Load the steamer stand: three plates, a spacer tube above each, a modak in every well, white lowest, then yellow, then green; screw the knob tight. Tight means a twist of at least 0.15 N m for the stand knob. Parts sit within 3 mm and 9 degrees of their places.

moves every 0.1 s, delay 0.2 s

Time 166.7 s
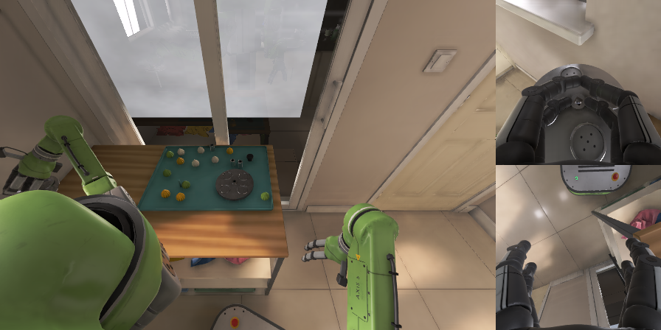C546 R563652294500600500409500542126t518426647i518574647m482574647r482426647e551617223 L321616334433556452442500581000t518507642i518496641m482483645r482517645e414604311 E525546

L501514498
L501513499
L501508499
hold
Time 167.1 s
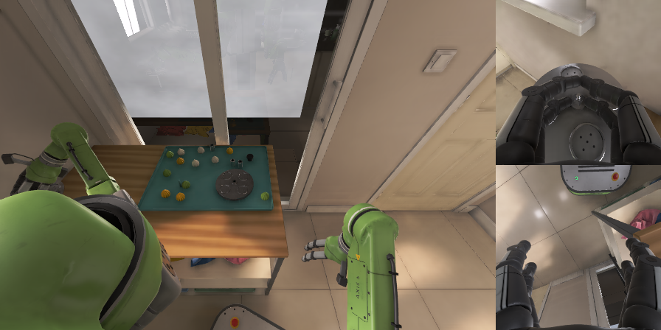C546 R563652294500600500409500542126t518426647i518574647m482574647r482426647e551617223 L321622334433556452442500581000t518507642i518496641m482484645r482517645e414606310 E525546

hold
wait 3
L502498498
hold
hold
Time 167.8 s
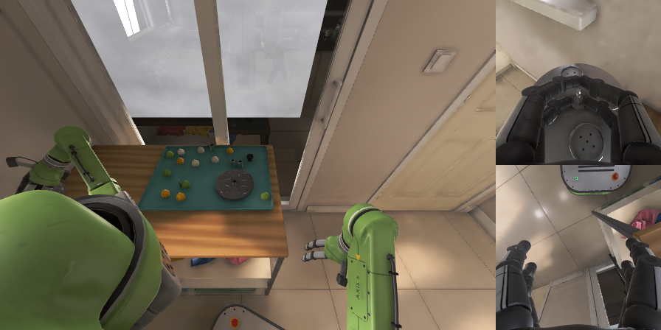C546 R563652294500600500409500542126t518426647i518574647m482574647r482426647e551617223 L321624334433556452442500581000t518507642i518496641m482484645r482517645e415607310 E525546

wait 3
L502504499500502500500
L502512499500505501500
L501522498500506501500
L501530498500506500500
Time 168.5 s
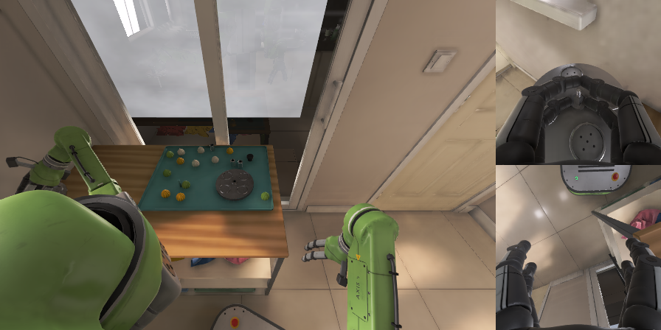C546 R563652294500600500409500542126t518426647i518574647m482574647r482426647e551617223 L321625334432556453443500582000t518507642i518496641m482484645r482517645e415608309 E525546

L501534499500505500500
L501535499500503500500
L501535499
L501534499
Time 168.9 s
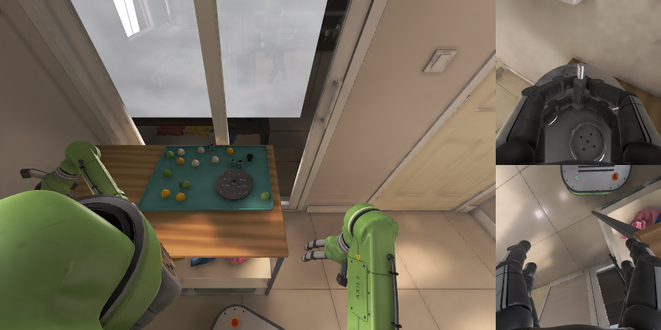C546 R563652294500600500409500542126t518426647i518574647m482574647r482426647e551617223 L321637334428556458450500586000t518507642i518496641m482484645r482517645e419616306 E525546

L501526499
L501516499
L501506499
hold
